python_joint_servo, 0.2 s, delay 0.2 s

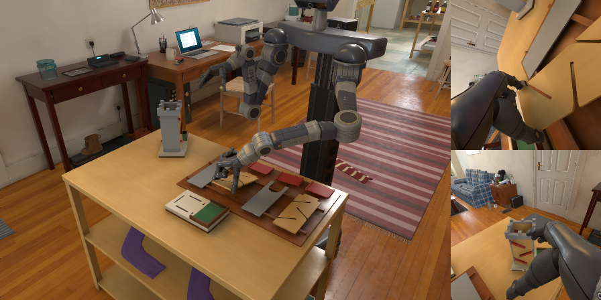R joints 10 29 1 141 -1 -111 50, 438 -242 320, 58 36 -73, 64 -76 13, 96, tips 15 -12 123, 21 106 124, 4 106 125, -13 107 122, -28 104 102. L joints 35 71 -94 62 94 -35 -66, 655 131 73, 44 9 -89, -25 97 -2, 59, tips 15 4 125, 16 -95 126, 7 -44 64, -10 -41 57, -22 -40 52. Torso joints 561. Base. Camera 1285 977 839, -52 -69 -50, -80 60 0
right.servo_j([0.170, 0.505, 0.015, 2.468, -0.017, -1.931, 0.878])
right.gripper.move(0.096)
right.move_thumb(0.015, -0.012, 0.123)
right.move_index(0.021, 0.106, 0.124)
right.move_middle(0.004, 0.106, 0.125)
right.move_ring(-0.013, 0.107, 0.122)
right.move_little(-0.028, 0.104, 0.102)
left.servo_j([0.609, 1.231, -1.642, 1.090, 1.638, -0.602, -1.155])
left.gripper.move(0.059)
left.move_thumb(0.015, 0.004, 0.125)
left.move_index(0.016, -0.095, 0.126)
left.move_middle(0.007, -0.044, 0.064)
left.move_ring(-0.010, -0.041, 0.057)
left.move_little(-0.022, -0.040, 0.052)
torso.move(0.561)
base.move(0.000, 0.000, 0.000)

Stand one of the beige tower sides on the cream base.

right.servo_j([0.170, 0.520, 0.015, 2.467, -0.017, -1.944, 0.878])
left.servo_j([0.586, 1.415, -1.523, 1.066, 1.810, -0.911, -1.071])
left.gripper.move(0.044)
left.move_thumb(0.016, -0.022, 0.126)
left.move_index(0.017, -0.067, 0.126)
left.move_middle(0.007, -0.045, 0.062)
left.move_ring(-0.011, -0.042, 0.056)
left.move_little(-0.021, -0.041, 0.051)
torso.move(0.558)
